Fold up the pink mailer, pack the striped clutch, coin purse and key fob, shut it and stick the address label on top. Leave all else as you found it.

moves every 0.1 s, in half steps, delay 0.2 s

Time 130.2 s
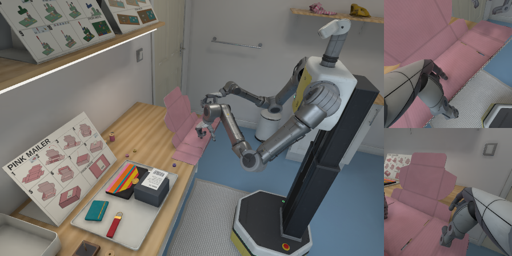C533 R539689606472582450404479520029t515519622i516582624m507547580r489544571e661678622 L540700538537593495575467443057t510499634i516400637m507453580r489456571e587673458

R458546488496494495500 Li501475490
R486524454500496500500 Li501477490
R512502453501490504500 Li501479491
R531488471501480507500 Li501481491
R540484479499472508500
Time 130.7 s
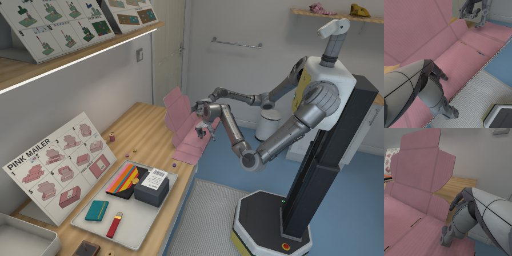C533 R527703607480580444402485514029t515519622i516582624m507547580r489544571e649674623 L539700539537593495575467443056t510500634i516402637m507453580r489456571e587673458

R539484475497468508500 Li500483497
R534486468497466508500 Li500482498
R527490464498468507500i500498499 Lt500497500i500482499
R511492461502470509500 Li500482499
R494494460508474512500 Li500483499
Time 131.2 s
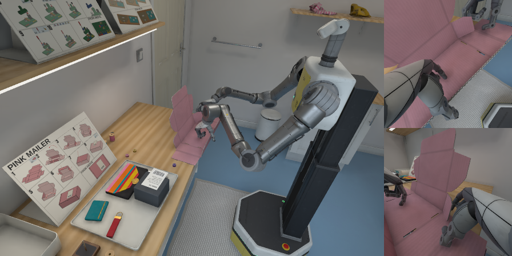C533 R537699599488578439403477490029t515519622i516583624m507547580r489544571e654672630 L539701539538592494575466443058t510500634i517400632m507453580r489456571e586673458

R479496457513488510500i500499500 Li500481498
R471500457518504508500e480516470 Lt500499501
R465502459519510507500e480520459
R462508464520514504500i500501501
R460510469523518499500 Lt500499500
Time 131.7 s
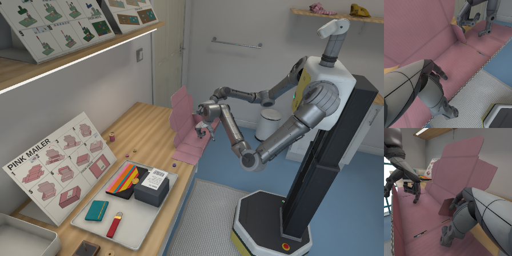C533 R535698588490583445408471474028t515519622i517581623m507547580r489544571e649672628 L539700539537593495575467443055t511499634i516402635m507453580r489456571e586673458

R461514473526520493500 Li500480496
R459518477526522491500i500501500
R460518484523522490500 Li500479495
R477512491
R494504500 Lt500501500i500478494
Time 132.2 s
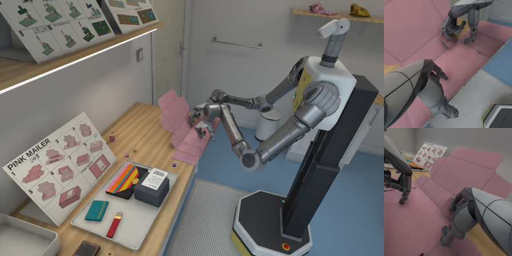C533 R525702581485593466404478483029t515519622i517581624m507547580r489544571e641676615 L539700539537593495575467443055t511498634i516402637m507453580r489456571e586673458

R516494510491492505500i499502500 Li500477493
R531482515481484508500
R534466521478482508500 Li500476493
R531452521480482507500 Li500476493
R528440521480484504500
